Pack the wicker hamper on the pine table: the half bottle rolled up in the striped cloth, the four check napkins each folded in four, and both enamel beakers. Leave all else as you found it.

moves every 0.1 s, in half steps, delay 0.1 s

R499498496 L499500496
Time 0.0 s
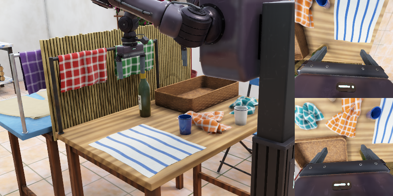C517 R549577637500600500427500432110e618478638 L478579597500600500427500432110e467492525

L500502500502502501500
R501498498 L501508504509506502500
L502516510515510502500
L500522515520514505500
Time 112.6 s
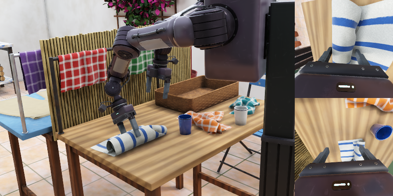C517 R503606611484599497567509427098e570509652 L478635559534586463441550563075e483533529

L498486499508500506505
L498484499514500513500
L498484499517500518503e463468444
L500488498521500519500e466470439
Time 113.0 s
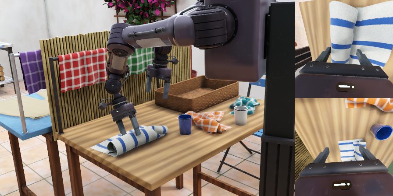C517 R503606611484599497567509427098e570509652 L477633560529590468439543566084e477529522

L503492497524500521500e470476433
L503492497524500521500
L501492498522500521505
L501494498524500521500
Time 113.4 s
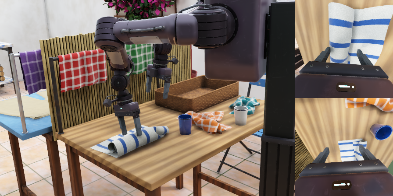C517 R503605610484599497567509427098e570509652 L477631559514598485434521572087e470523507

L503494497524500521500
L503498495522500521500
L501502498522500521497
L501504498524500521500
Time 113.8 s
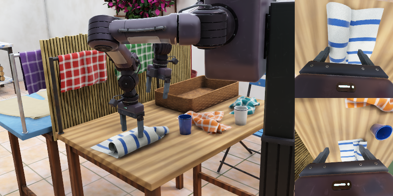C517 R503606610484599497567509427098e570509652 L477630559498600502432497573093e467521496

L501506498524500523500
L500508498524500523496e498506468
L501508498524500521496
L501506498522500521500
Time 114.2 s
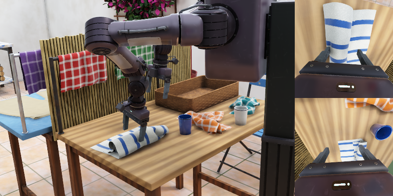C517 R503606610484599497567509427098e570509652 L478631559482596520434473571088e467522487

L503506497522502521496e503526462
L502504500519502516500e505528464
L501504498511500512500
Le501514489
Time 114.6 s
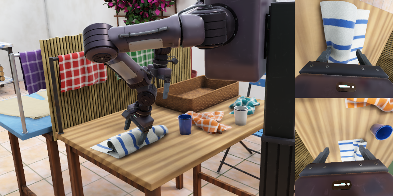C517 R503605610484599497567509427098e570509652 L478632559469588535440453565082e467527479

L500502500502500501500
hold
hold
hold
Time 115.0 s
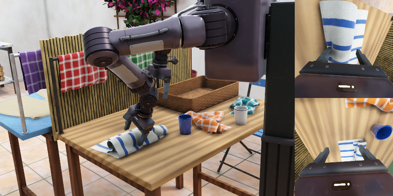C517 R503606610484599497567509427098e570509652 L478633559466587537441450564082e467529477

hold
L502500500
L502502500500500500497
L502506500500500502500
L500510500500500502496
L500508502502500501500
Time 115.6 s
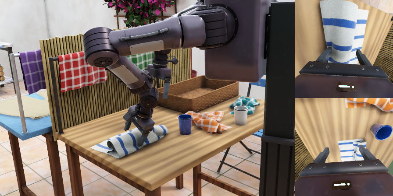C517 R503606610484599497567509427098e570509652 L478634559466586537441450564082e467529478

L502504501e503512497
L502502500e502512493
hold
hold
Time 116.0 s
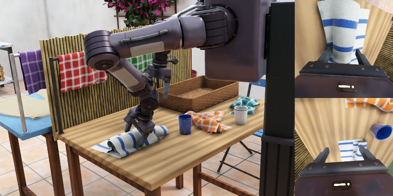C517 R503606610484599497567509427098e570509652 L478635559465586538442449563078e467531477

L502498500500500500486
hold
L500498500
hold
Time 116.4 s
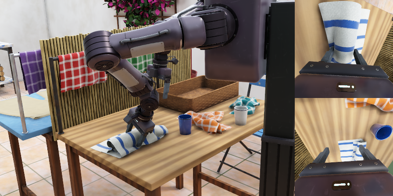C517 R503606610484599497567509427098e570509652 L478635559465586538442449563064e468531477

hold
L501498498500500500490
L502498500500500500490
L502498500500500502490
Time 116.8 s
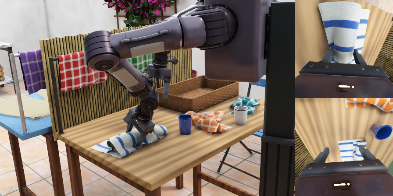C517 R503606610484599497567509427098e570509652 L477635559465586538442449563061e468531477

L502498500500500502490
L502498500500500500490
hold
hold
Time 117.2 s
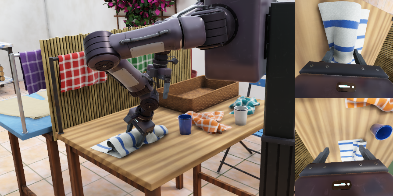C517 R503606610484599497567509427098e570509652 L478635559465586537442449563061e467531477

hold
L505496495
L510492491
L516492483502498500500
L521492478
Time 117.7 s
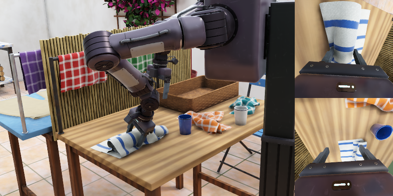C517 R503606610484599497567509427098e570509652 L478635558465586537442449563061e468531476

L526492473e506506476
L528494472e508514465
L526494475e508514467
L526492473e509510469
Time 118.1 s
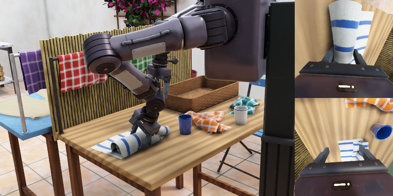C517 R503605610484599497567509427098e570509652 L483634553465586538441449562061e469533471

L528492472e511514462
L528494472e512512468
L526496473e513510470
L525496475e515512469
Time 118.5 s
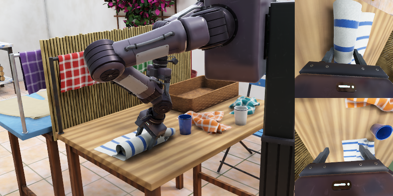C517 R503606610484599497567509427098e570509652 L489634547465586538441449562061e471536463

R502500500 L519500479e514510474
L513502486e508506483
L509500494e504504493
Le501502498
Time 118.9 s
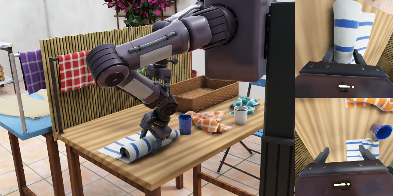C517 R503606610484599497567509427098e570509652 L493635543465586538441449562061e473538458

hold
hold
hold
R503500489499500502500 L502496501497502497500
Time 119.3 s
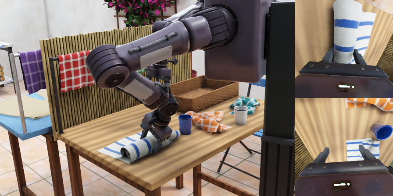C517 R503606610484599497567509427098e570510652 L493635543465586537441449563061e473539458

R502502477500498506500 L502498501492502494500
R501506465498498509500 L500498502487502491500
R503508454497498511500 L499496502487500489500
R504508450495498514500 L499496502486500487500
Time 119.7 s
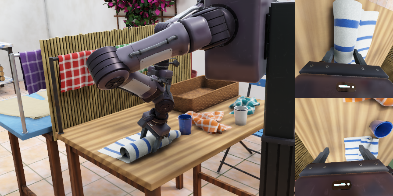C517 R503607604479598496568511427098e570511652 L492635543471590532439457567061e473540460

R503508448495498514497 L499496502484500486500
R503508448495498514500e484508494 L499496502482500486500
R501508448497498513500e480510493 L497496503482500486500
R501508448497498513500e482520494 L497496503483500484500
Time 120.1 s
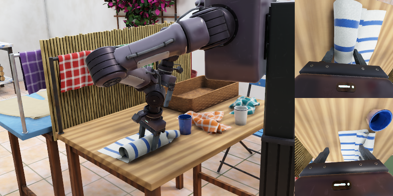C517 R503609593469595492567516428098e568513652 L492635544482597519435474571061e471541468

R503510448497498513500e477518491 L497496503481500482500
R503510448499498513500 L497496503481500482500
R504512450501498512500 L497496505481500484500
R506514451503500512500 L497496505481500482500e496494550
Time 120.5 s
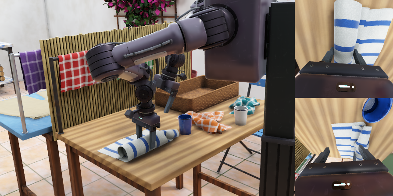C517 R503611582461591491567522429095e562517649 L491635545497600504433495574061e469540476

R506514451505500511497 L497496505481500482500e494478557
R506516453506498509500 L499496504481500482500e495472561
R506518453508500508500 L497496505481500482500e498476558
R507518455508500508500 L497496503483500484500e502480555
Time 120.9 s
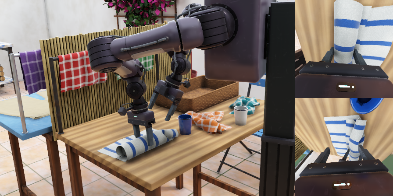C517 R504615571454589495565530430092e552522643 L490635546511599488433516573061e468536488

R506516453508500508500 L499494502484500486500e504482557
R505516453511500510500 L499494502484500486500e507484558
R506514457508500508500 L499496502484500486500e511484557
R506510466506500507500 L497496503486500487500e513486557
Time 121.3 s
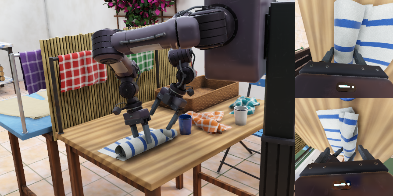C517 R504620561448585501563539433092e540528631 L489635547523594475437534569061e469532500

R506508476505500505500 L497494505486500487500e515490558
R505504486 L499494504487500489500e516496556
L500494502490500492500e515498544
R498502500 L500494502495500495500
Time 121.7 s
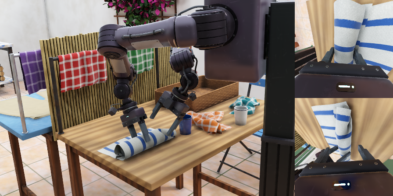C517 R505621557446584503562542434092e534533623 L488635548532588465441547565062e472530512

R496508501500500500497
R494514500
R489520499500500502496
R487524499
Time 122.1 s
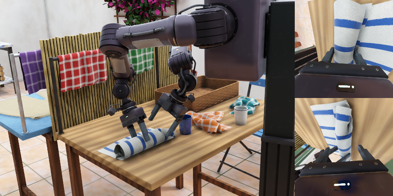C517 R503624557446584503562542434092e534533623 L488635548533587464441549564062e473529514

R487522499500500500496
R488522501
R487524499500500500495
R487522499
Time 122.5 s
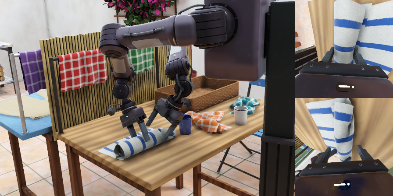C517 R499630557446584504561543434081e534534623 L488635548533587464441549564062e473529514

R487520499500500500497
R490516501
R496510499
R500504500
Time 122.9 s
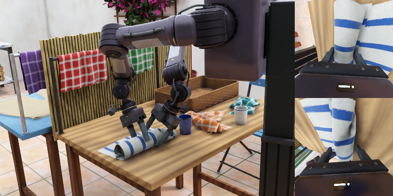C517 R496634557446584504561543434078e534536622 L488635548533587464441549564062e473529514

R502500500
hold
R502498500500500500486
hold
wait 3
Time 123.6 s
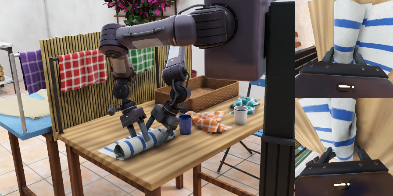C517 R496635557446584504561543434078e534536622 L488635548533587464441549564062e473529514

hold
R502498500500500500490
R502498500500500500490
R502498500500500500490
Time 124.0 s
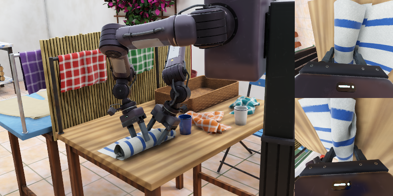C517 R496635557446584504562543434061e534536622 L488635548533587464441549564062e473529514

R502498500500500500490
R502498500500500500490
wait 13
L502496500498500499510
R502500500499500502500 L503500497498500499503e505498513
R502502500e496492499 L503502497498500500511e505494513
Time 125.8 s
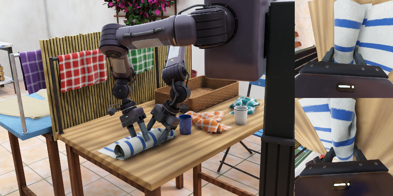C517 R496635557446584504562542434061e534536622 L488635548534587464441550564062e474530515

Le505498511
hold
hold
L502498500
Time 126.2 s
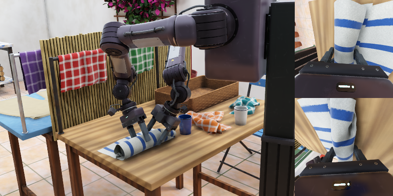C517 R496635557445584503561543434061e533535621 L488635548534587463441550563072e474528516

hold
L502498500500500500506
hold
L500494500500500500506
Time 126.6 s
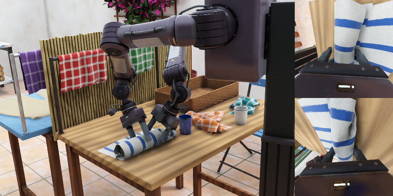C517 R496635557445584503561543434061e533535621 L488635548534586463441550563078e474529516

L496488501502500501500
R502500500500500498500 L489486499505500505506
R500500502497500495500 L482484492508500508500
R499500502492500492500 L476484488511500512504
